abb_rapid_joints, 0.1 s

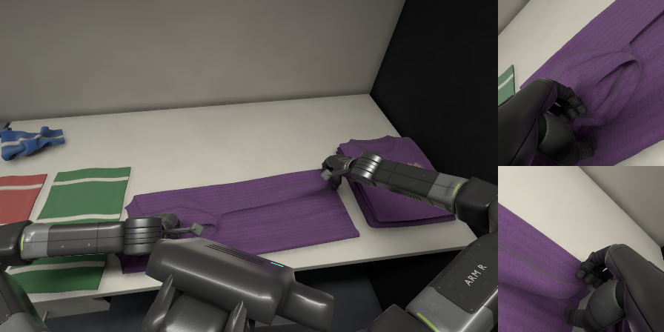R joints -42 124 32 101 72 -29 50, 587 -344 829, 8 0 -100, 99 10 8, 42, tips 15 18 124, 21 75 125, 4 75 125, -13 76 121, -28 78 109. L joints 104 49 -95 138 60 -88 93, 400 144 834, -11 0 -99, -99 -5 11, 37, tips 15 -21 124, 21 -73 126, 4 -73 125, -12 -73 122, -27 -75 109. Torso joints 172. Base. Camera 50 -35 1525, 66 -5 -75, -8 -100 0
T_ROB_R: MoveAbsJ [-41.6,123.7,32.2,100.8,72.3,-28.8,49.7], vmax, fine, tool0;
T_ROB_R: g_MoveTo 42.1;
T_ROB_R: Set_thumb [15.4,18.2,124.1];
T_ROB_R: Set_index [21.1,75.5,125.3];
T_ROB_R: Set_middle [3.9,75.1,125.4];
T_ROB_R: Set_ring [-12.6,75.6,121.2];
T_ROB_R: Set_little [-28.0,77.8,108.9];
T_ROB_L: MoveAbsJ [104.3,49.0,-94.8,138.1,59.8,-88.1,93.0], vmax, fine, tool0;
T_ROB_L: g_MoveTo 37.4;
T_ROB_L: Set_thumb [15.3,-20.6,124.0];
T_ROB_L: Set_index [20.9,-72.8,125.6];
T_ROB_L: Set_middle [4.3,-73.1,125.2];
T_ROB_L: Set_ring [-12.3,-72.9,121.6];
T_ROB_L: Set_little [-27.2,-75.1,108.9];
Set_torso [172.3];
Set_base [0.0,0.0,0.0];

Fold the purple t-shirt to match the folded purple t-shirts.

T_ROB_R: MoveAbsJ [-41.3,125.3,31.9,99.6,77.5,-29.8,46.0], vmax, fine, tool0;
T_ROB_R: g_MoveTo 42.4;
T_ROB_R: Set_thumb [15.3,18.3,124.1];
T_ROB_R: Set_index [21.1,76.3,125.1];
T_ROB_R: Set_middle [3.8,75.3,125.5];
T_ROB_R: Set_ring [-12.6,75.7,121.2];
T_ROB_R: Set_little [-27.9,77.8,108.9];
T_ROB_L: MoveAbsJ [104.4,49.1,-94.8,138.4,59.9,-88.3,93.1], vmax, fine, tool0;
T_ROB_L: g_MoveTo 37.6;
T_ROB_L: Set_thumb [15.3,-20.2,124.4];
T_ROB_L: Set_index [21.0,-73.0,124.8];
T_ROB_L: Set_middle [3.9,-73.8,124.8];
T_ROB_L: Set_ring [-12.1,-73.0,121.6];
T_ROB_L: Set_little [-27.1,-75.2,108.9];
